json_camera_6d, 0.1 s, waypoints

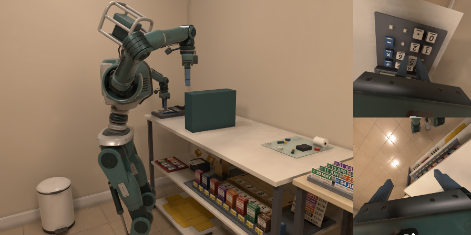R 48 -159 1303, 2 97 24, 1 -24 97, 110. L -96 -84 2361, 2 97 24, -48 -20 85, 21. Base. Camera 562, -2 -97 -24
{"right": {"position": [0.048, -0.159, 1.303], "rotation": [-1.000, 0.015, 0.014, 0.010, -0.244, 0.970], "gripper": 0.110}, "left": {"position": [-0.096, -0.084, 2.361], "rotation": [-0.878, 0.128, -0.461, -0.479, -0.204, 0.854], "gripper": 0.021}, "base": [0.000, 0.000, 0.000]}

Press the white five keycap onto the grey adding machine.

{"right": {"position": [0.048, -0.159, 1.303], "rotation": [-1.000, 0.015, 0.014, 0.010, -0.244, 0.970], "gripper": 0.110}, "left": {"position": [-0.096, -0.082, 2.362], "rotation": [-0.884, 0.125, -0.450, -0.467, -0.205, 0.860], "gripper": 0.012}, "base": [-0.001, 0.000, 0.000]}
